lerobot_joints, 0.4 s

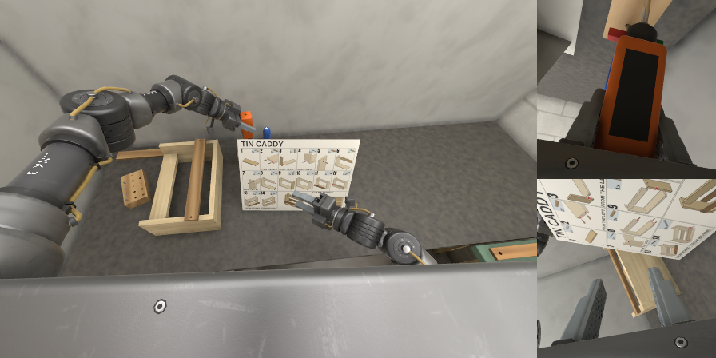R joints -11 33 -23 128 -26 -23 -61, 391 -106 194, 60 72 -34, -22 -26 -94, 44. L joints 79 14 -104 47 -30 34 61, 711 50 215, 15 -73 -66, 98 21 -1, 42. Torso joints 863. Base. Camera 120 -2 764, 53 -2 -85, -3 -100 0
{"right_j1.pos": -11.5, "right_j2.pos": 32.6, "right_j3.pos": -22.8, "right_j4.pos": 128.2, "right_j5.pos": -26.4, "right_j6.pos": -22.6, "right_j7.pos": -60.6, "right_grip.pos": 40, "left_j1.pos": 78.8, "left_j2.pos": 14.0, "left_j3.pos": -104.1, "left_j4.pos": 46.7, "left_j5.pos": -30.0, "left_j6.pos": 33.8, "left_j7.pos": 61.0, "left_grip.pos": 38, "t1.pos": 863.5, "forward.pos": 0.0, "left.pos": 0.0, "turn_left.pos": 0.0}

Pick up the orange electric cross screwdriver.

{"right_j1.pos": -11.5, "right_j2.pos": 32.4, "right_j3.pos": -22.9, "right_j4.pos": 128.5, "right_j5.pos": -26.3, "right_j6.pos": -23.1, "right_j7.pos": -60.7, "right_grip.pos": 40, "left_j1.pos": 85.6, "left_j2.pos": 26.4, "left_j3.pos": -101.8, "left_j4.pos": 65.6, "left_j5.pos": -33.0, "left_j6.pos": 27.9, "left_j7.pos": 66.4, "left_grip.pos": 29, "t1.pos": 863.0, "forward.pos": 0.0, "left.pos": 0.0, "turn_left.pos": 0.0}
